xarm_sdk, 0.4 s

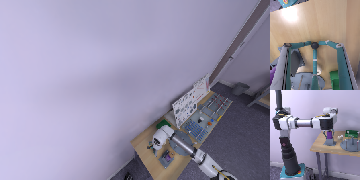R 482 25 12, 0 -1 -100, 89 46 -1, 31, tips 0 -22 199, 18 11 199, -19 11 199. Base. Camera 195 41 969, 61 40 -68, 55 -84 0
arm.set_servo_cartesian([482.0, 24.6, 11.7, -179.7, 0.3, 117.1])
arm.set_gripper_position(149)
arm.move_thumb(0.0, -22.0, 198.7)
arm.move_index(18.3, 11.2, 199.1)
arm.move_middle(-18.8, 10.7, 199.2)
base.move(0.0, 0.0, 0.0)

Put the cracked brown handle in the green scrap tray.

arm.set_servo_cartesian([481.7, 24.0, 17.7, -179.7, 0.3, 117.1])
arm.set_gripper_position(199)
arm.move_thumb(0.0, -28.7, 199.7)
arm.move_index(25.1, 14.4, 199.2)
arm.move_middle(-24.8, 14.1, 199.2)
base.move(0.1, 0.0, 0.0)
